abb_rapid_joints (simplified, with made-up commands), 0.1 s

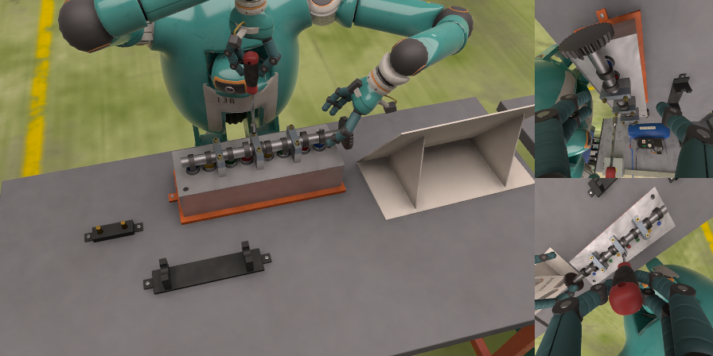R joints 128 43 -63 107 127 -98 -136, 282 5 352, -2 0 -100, -57 -82 1, 19, tips 0 -19 144, 12 22 146, -12 13 145. L joints 65 76 -32 117 -58 84 41, 359 167 220, -17 -54 -82, 96 -30 0, 90, tips 0 54 146, 12 -53 147, -12 -53 147. Torso joints 470. Base. Camera 1075 -149 991, -61 14 -78, 23 97 -1
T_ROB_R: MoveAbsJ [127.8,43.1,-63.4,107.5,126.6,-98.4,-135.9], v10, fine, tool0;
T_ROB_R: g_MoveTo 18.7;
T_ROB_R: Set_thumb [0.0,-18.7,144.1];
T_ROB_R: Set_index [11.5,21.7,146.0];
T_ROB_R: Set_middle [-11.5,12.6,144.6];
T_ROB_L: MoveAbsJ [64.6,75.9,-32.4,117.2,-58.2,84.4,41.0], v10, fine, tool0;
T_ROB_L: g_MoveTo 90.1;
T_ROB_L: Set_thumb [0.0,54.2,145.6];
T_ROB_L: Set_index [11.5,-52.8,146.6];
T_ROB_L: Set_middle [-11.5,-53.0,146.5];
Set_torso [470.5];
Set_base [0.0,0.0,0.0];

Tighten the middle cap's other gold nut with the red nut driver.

T_ROB_R: MoveAbsJ [127.8,43.3,-63.5,107.6,126.7,-98.2,-135.8], v20, fine, tool0;
T_ROB_R: g_MoveTo 3.7;
T_ROB_R: Set_thumb [0.0,3.4,134.1];
T_ROB_R: Set_index [11.5,-5.4,133.9];
T_ROB_R: Set_middle [-11.5,4.4,141.5];
T_ROB_L: MoveAbsJ [64.7,75.9,-32.4,117.2,-58.1,84.5,41.0], v10, fine, tool0;
T_ROB_L: g_MoveTo 90.2;
T_ROB_L: Set_thumb [0.0,54.5,145.6];
T_ROB_L: Set_index [11.5,-53.0,147.1];
T_ROB_L: Set_middle [-11.5,-52.9,147.2];
Set_base [0.0,-0.1,0.0];
